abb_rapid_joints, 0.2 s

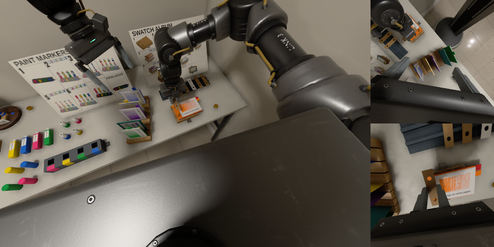R joints 94 10 -110 98 -70 1 -8, 492 -83 895, 0 0 -100, 10 -99 0, 23. L joints 121 19 -110 96 -66 44 33, 486 99 1123, -24 -22 -95, -66 75 0, 110. Torso joints 754. Base. Head -18 65. Camera 108 -19 1428, 41 -13 -90, -30 -95 0
T_ROB_R: MoveAbsJ [94.2,10.5,-109.8,98.4,-70.4,1.3,-8.3], vmax, fine, tool0;
T_ROB_R: g_MoveTo 23.0;
T_ROB_L: MoveAbsJ [120.6,19.2,-110.1,96.4,-65.8,44.1,33.5], vmax, fine, tool0;
T_ROB_L: g_MoveTo 110.0;
Set_torso [754.4];
Set_base [0.0,0.0,0.0];
Set_head [-17.7,64.7];

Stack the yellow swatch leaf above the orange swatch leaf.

T_ROB_R: MoveAbsJ [93.0,11.1,-109.8,104.3,-70.5,-1.9,-4.0], vmax, fine, tool0;
T_ROB_R: g_MoveTo 17.0;
T_ROB_L: MoveAbsJ [119.4,15.3,-116.4,96.7,-63.9,40.1,16.8], vmax, fine, tool0;
